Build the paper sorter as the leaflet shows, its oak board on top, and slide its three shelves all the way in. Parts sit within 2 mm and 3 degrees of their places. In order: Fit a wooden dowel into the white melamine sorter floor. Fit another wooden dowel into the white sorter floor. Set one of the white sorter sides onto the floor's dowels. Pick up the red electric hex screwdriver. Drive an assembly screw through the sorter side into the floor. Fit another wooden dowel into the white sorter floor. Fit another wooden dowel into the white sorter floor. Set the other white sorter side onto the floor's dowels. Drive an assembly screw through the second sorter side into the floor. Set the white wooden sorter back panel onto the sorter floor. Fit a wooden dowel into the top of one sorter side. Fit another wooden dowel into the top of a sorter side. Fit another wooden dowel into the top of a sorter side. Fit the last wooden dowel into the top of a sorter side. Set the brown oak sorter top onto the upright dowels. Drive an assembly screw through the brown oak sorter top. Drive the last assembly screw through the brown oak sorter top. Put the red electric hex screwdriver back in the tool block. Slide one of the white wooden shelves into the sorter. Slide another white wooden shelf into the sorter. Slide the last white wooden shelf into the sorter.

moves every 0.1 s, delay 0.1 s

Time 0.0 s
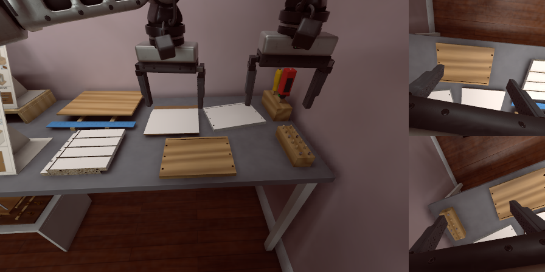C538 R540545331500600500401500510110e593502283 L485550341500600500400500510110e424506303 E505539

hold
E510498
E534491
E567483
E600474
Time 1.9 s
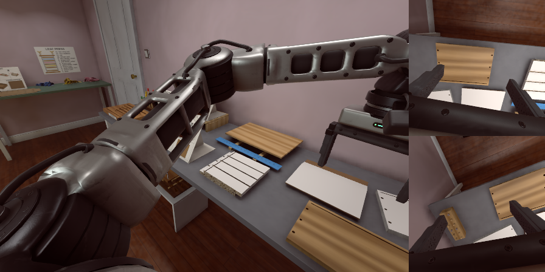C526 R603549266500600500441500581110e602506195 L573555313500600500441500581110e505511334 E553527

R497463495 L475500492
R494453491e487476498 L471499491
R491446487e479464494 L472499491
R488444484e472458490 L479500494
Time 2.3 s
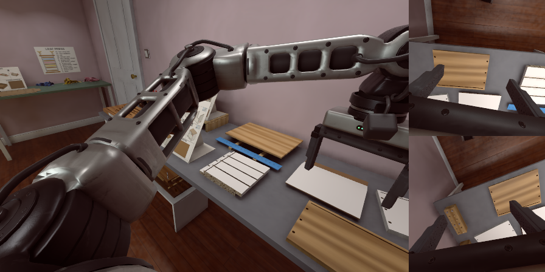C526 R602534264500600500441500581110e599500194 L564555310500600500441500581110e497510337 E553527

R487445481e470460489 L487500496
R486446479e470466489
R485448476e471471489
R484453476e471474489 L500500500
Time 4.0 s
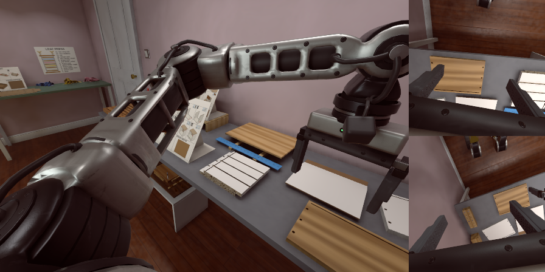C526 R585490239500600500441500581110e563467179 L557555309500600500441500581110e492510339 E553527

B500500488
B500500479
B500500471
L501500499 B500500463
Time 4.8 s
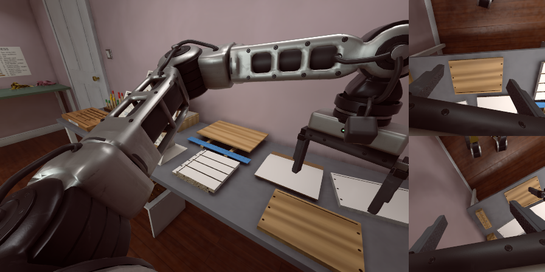C526 R585490239500600500441500581110e563467180 L557555308500600500441500581110e490510339 E553527

B500500432
B500500427
B500500423
B500500421
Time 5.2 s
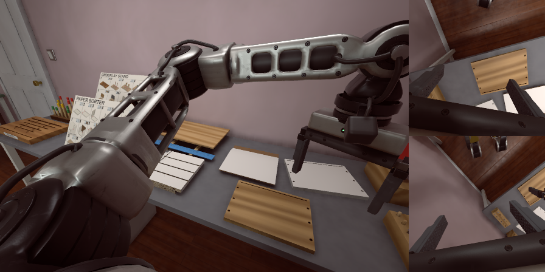C526 R585490239500600500441500581110e564468181 L557555308500600500441500581110e489510339 E553527

B500500419
B500500417
B500500416
B500500417
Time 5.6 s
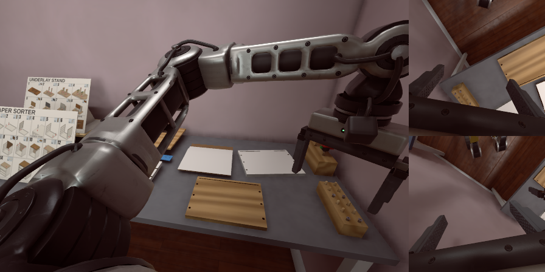C526 R585490239500600500441500581110e564468181 L557555308500600500441500581110e489510339 E553527

B500500419
L500500500 B500500421
B500500424
B500500427
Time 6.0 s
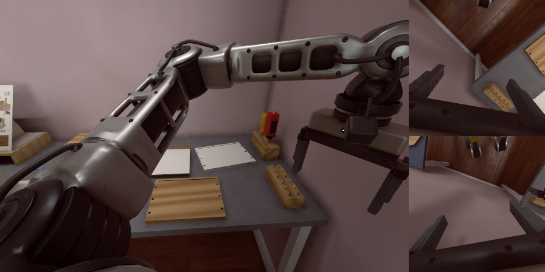C526 R585490239500600500441500581110e564468181 L557555308500600500441500581110e489510339 E553527

B500500432
B500500437
B500500443
B500500450
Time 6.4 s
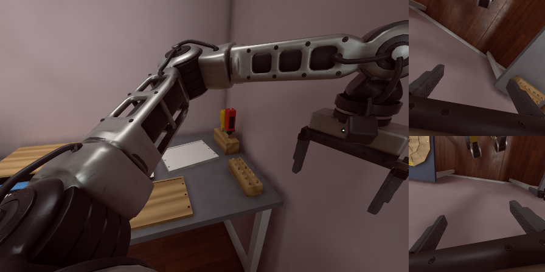C526 R585490239500600500441500581110e564468180 L557555308500600500441500581110e490510339 E553527

B500500457
R499500501 B500500464
B500500471
B500500480
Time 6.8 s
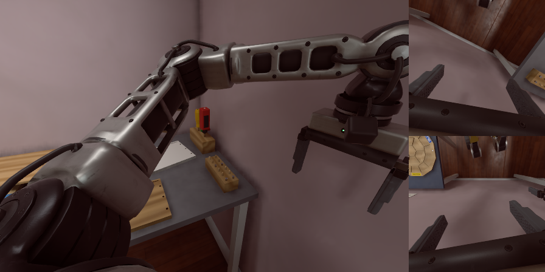C526 R585490239500600500441500581110e563467179 L557555308500600500441500581110e492510339 E553527

L499500501 B500500488
R500500501
hold
hold
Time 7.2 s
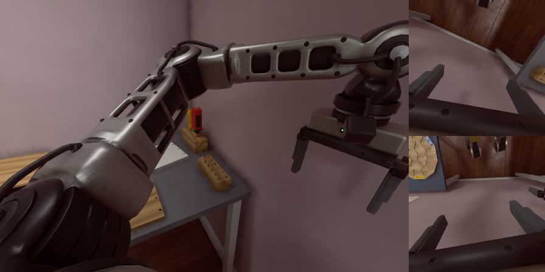C526 R585490239500600500441500581110e563467179 L557555309500600500441500581110e493510339 E553527

hold
L501496496498501498500
L502490491495503496500
L505480482491507492500
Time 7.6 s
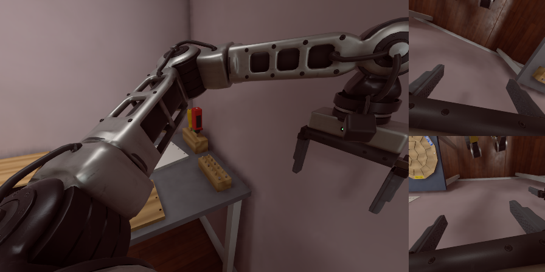C526 R585490239500600500441500581110e563467179 L557554307502600498442503581110e492510339 E553527

L509470473487510488500
L513460464484511485500
L516454457482511483500
L517451454481511483500e506495496
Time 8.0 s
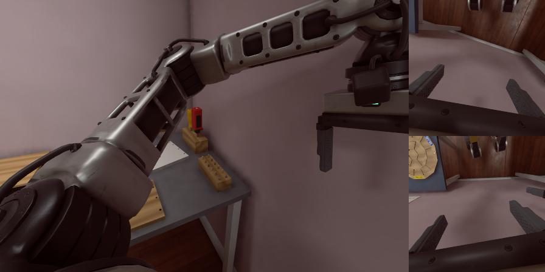C526 R585490239500600500441500581110e563467179 L562540294518595476457530585110e491510340 E553527

L516449454482510484500
L514447455482509484500
L511446457481508485500
L508445459479508485500e510499496
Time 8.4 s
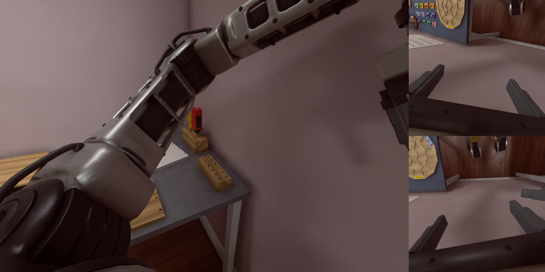C526 R585490239500600500441500581110e563467179 L568517275534579448480560578110e495508337 E553527

L506445461478507485500e509500496
L502444467477506484500
L499444475476505484500
L497446485474503484500
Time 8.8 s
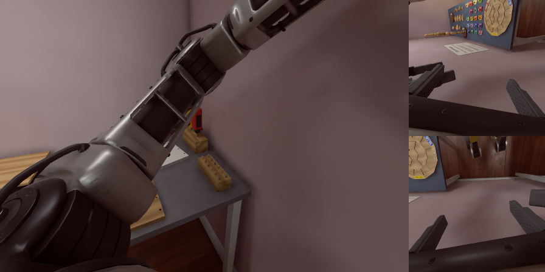C526 R585490239500600500441500581110e563467179 L569493259542548423503584555110e499508336 E553527

L495450493473502485500
L493454502472501486500e498523509
L492457511472501487500e498526509
L490462521472499488500e496532510
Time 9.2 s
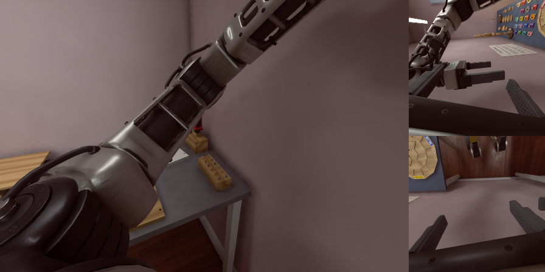C526 R585490239500600500441500581110e563468179 L567472257545505411524596518110e500516338 E553527

L490468530471498489500e494538510
L489473538471497490500
L488477543471497491500
L486484549471496492500
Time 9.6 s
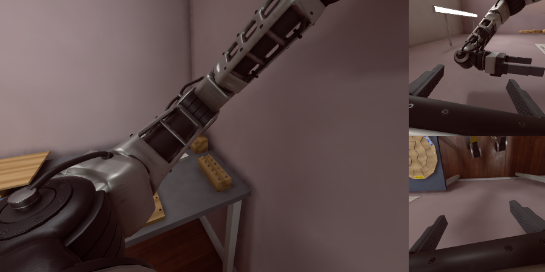C526 R585490239500600500441500581110e563467179 L562458271546461420538590478110e497531342 E553527

L486492555470495493500
L485498558471495494500
L485503559472495495500
L484511561472495496500
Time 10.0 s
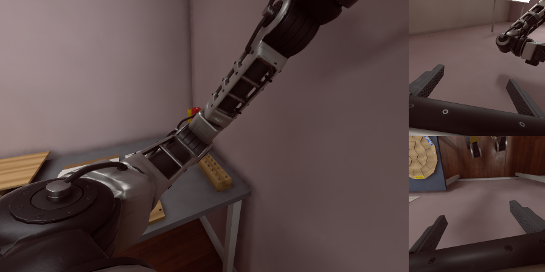C526 R585490239500600500441500581110e563467179 L556455295545428448549569447110e494551342 E553527

L482519562472495497500
L482523561473494497500
L481526559474494497500
L480531556475495498500
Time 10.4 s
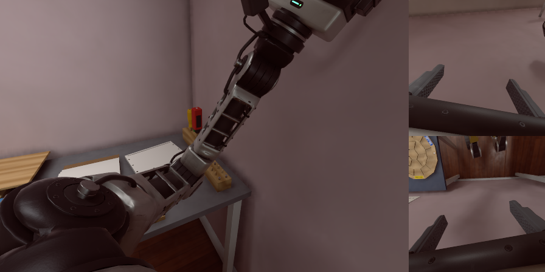C526 R585490239500600500441500581110e563467179 L549463322545412485557541428110e489572336 E553527

L479537553475495499500
L478540551475495500500
L478541550476495500500e485531472
L477544546477495499500e487529470
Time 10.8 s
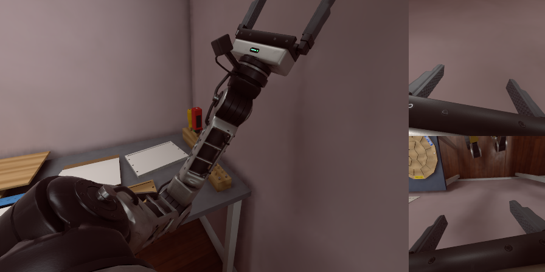C526 R585490239500600500441500581110e563468179 L539479345545413522563513423110e481588326 E553527

L476548542477495500500e483527470
L473550539477495500500e479523471
L472551537477495500500e478519471
L472553534477495500500e478516472
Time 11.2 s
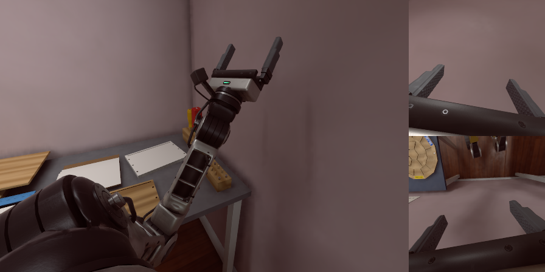C526 R585490239500600500441500581110e563468179 L529500363543427553568488428110e473599314 E553527

L471554531477495501500e477513473
L469555527477495501500e475511472
L467556522478496501500e473508472
L467557520477496501500e472505473
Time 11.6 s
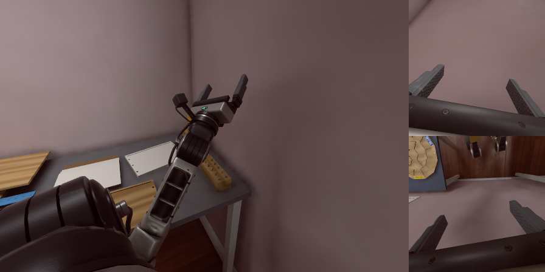C526 R585490239500600500441500581110e563467179 L516524376539450577573467441110e462605302 E553527

L466557518477495501500
L464557513477495501500
L462558507476495501500
L461557503476495501500e468494475
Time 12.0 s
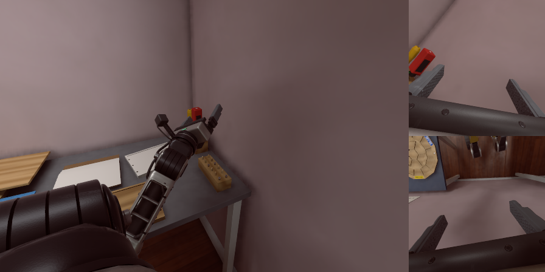C526 R585490239500600500441500581110e563468179 L500549383535480592577451460110e449606290 E553527

L460557500476496502500e469491476
L459555496475496502500
L459553491474496502500
L458552487473496502500
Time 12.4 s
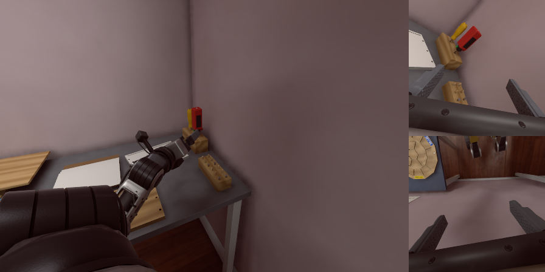C526 R585490239500600500441500581110e563467179 L483573382529515594580443485110e434602280 E553527

L456550483472496502500e469478482
L456545478472496503500
L458541474471497504500
L460535472470497504500e473471495
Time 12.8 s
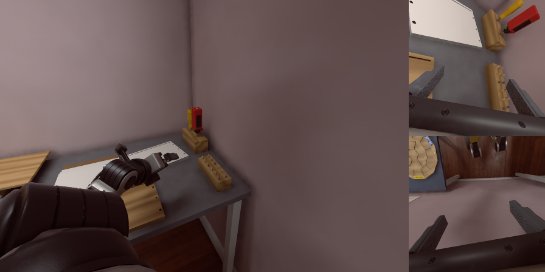C526 R585490239500600500441500581110e563467179 L464593374523553581583446513110e420592272 E553527

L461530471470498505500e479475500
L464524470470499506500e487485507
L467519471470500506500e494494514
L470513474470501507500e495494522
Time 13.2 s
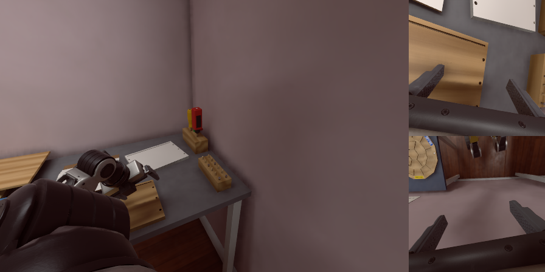C526 R585490239500600500441500581110e563467179 L447606361515585551586464536110e411582271 E553527

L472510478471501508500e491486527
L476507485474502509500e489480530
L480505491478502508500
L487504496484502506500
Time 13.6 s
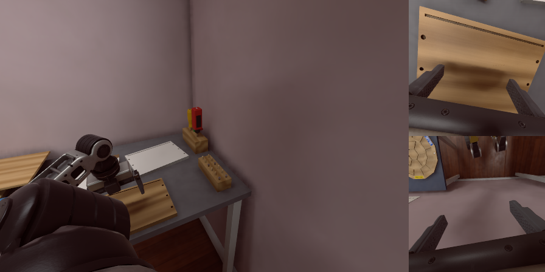C526 R585490239500600500441500581110e563468179 L436609353504599513590490543110e407577281 E553527

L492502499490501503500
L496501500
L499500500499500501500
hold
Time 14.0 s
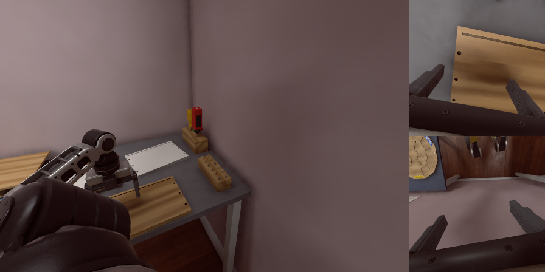C526 R585490239500600500441500581110e563467179 L433610353500600500590500543110e406572288 E553527

hold
L505500501
L511498503
L522496506
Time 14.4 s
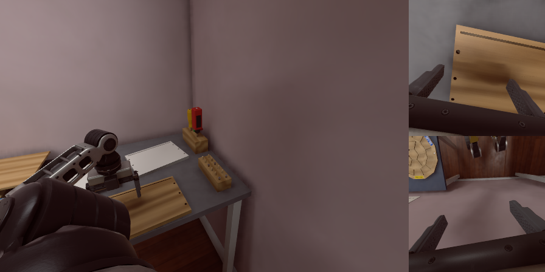C526 R585490239500600500441500581110e563467179 L434610353500600500590500543110e406572288 E553527

L532495508
L536497508
L534500508
L524504506
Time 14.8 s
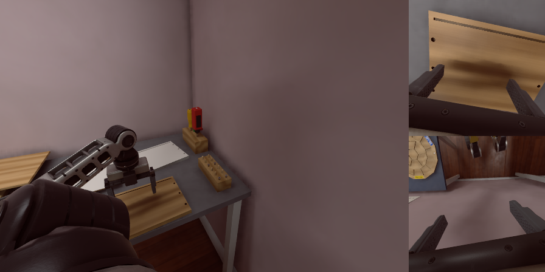C526 R585490239500600500441500581110e563467179 L447609356499600500590501543110e408572297 E553527

L513506503
L505505501
hold
hold
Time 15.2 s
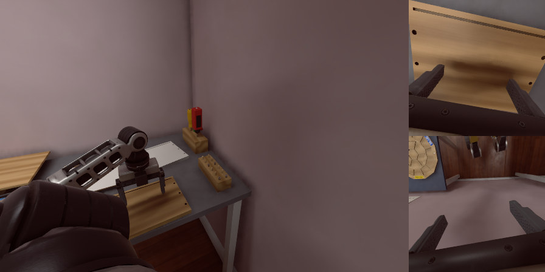C526 R585490239500600500441500581110e563467179 L453611357500600500590500543110e410572301 E553527

L500500500
hold
L500503500
L500507500
L500512500
L500515500500499499500
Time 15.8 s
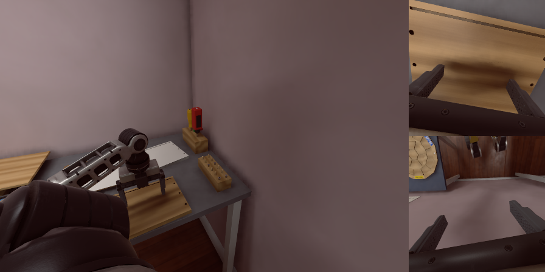C526 R585490239500600500441500581110e563467179 L453613357500600500591500543110e410572301 E553527

L500516500
L501515500500500500500
L502510500
L504510499
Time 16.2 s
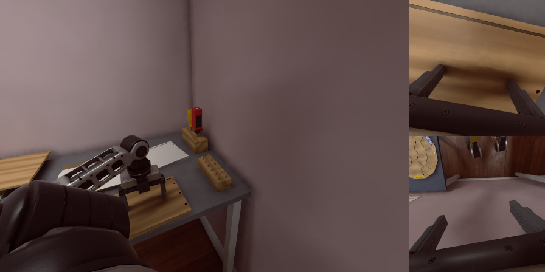C526 R585490239500600500441500581110e563468179 L453617358500600500590500543109e411574300 E553527

L510510499
L519510498499501499500
L526510498
L531510496499501499500
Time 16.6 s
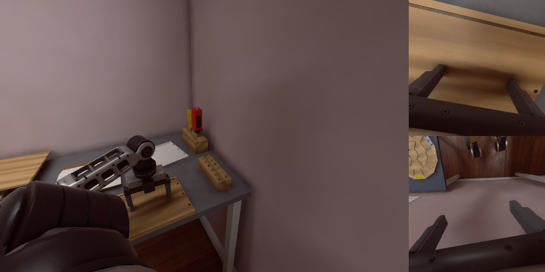C526 R585490239500600500441500581110e563468179 L458617357500600501590500543110e412574303 E553527

L534510496499502499500
L536510496
L533510496499502499500
L527510496
